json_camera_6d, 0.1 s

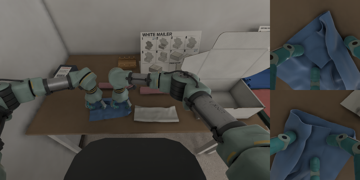R -80 88 719, 0 62 79, -1 79 -62, 54, tips 0 -44 146, 27 15 146, -26 15 146. L -222 91 716, -1 61 79, 0 -79 61, 66, tips 0 62 147, 26 -15 146, -27 -15 146. Base. Head 0 50. Camera 625, 0 -64 -77
{"right": {"position": [-0.080, 0.088, 0.719], "rotation": [1.000, 0.007, -0.001, -0.006, 0.786, -0.618], "gripper": 0.054, "thumb": [0.000, -0.044, 0.146], "index": [0.027, 0.015, 0.146], "middle": [-0.026, 0.015, 0.146]}, "left": {"position": [-0.222, 0.091, 0.716], "rotation": [-1.000, -0.005, -0.003, 0.002, -0.793, 0.610], "gripper": 0.066, "thumb": [0.000, 0.062, 0.147], "index": [0.026, -0.015, 0.146], "middle": [-0.027, -0.015, 0.146]}, "base": [0.000, 0.000, 0.000], "head": [0.001, 0.872]}

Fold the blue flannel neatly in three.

{"right": {"position": [-0.079, 0.089, 0.720], "rotation": [1.000, 0.005, -0.003, -0.006, 0.787, -0.617], "gripper": 0.055, "thumb": [0.000, -0.044, 0.147], "index": [0.027, 0.015, 0.146], "middle": [-0.027, 0.016, 0.146]}, "left": {"position": [-0.221, 0.092, 0.717], "rotation": [-1.000, -0.003, 0.000, 0.002, -0.792, 0.610], "gripper": 0.067, "thumb": [0.000, 0.063, 0.147], "index": [0.027, -0.016, 0.146], "middle": [-0.027, -0.015, 0.146]}, "base": [0.000, 0.000, 0.000], "head": [0.001, 0.872]}
